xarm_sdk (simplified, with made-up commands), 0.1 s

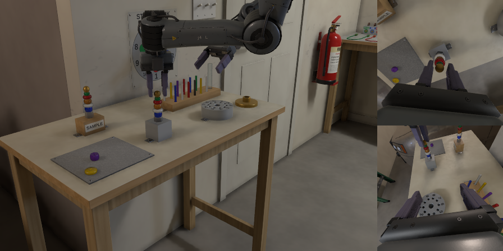R 442 -75 171, 17 81 -57, 98 -21 -1, 94. L 454 233 150, 0 0 -100, -74 -67 0, 33. Base. Camera -189 1100 469, 48 -79 -37, -85 -52 -1
right.set_servo_cartesian([441.7, -74.7, 170.5, -179.4, -55.5, 77.4])
right.set_gripper_position(850)
left.set_servo_cartesian([454.2, 233.0, 149.5, -179.9, -0.2, -47.6])
left.set_gripper_position(301)
base.move(0.0, 0.0, 0.0)

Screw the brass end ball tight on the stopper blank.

right.set_servo_cartesian([441.8, -74.7, 170.7, -179.4, -55.5, 77.4])
left.set_servo_cartesian([454.2, 233.0, 152.5, -179.9, -0.2, -47.6])
left.set_gripper_position(455)
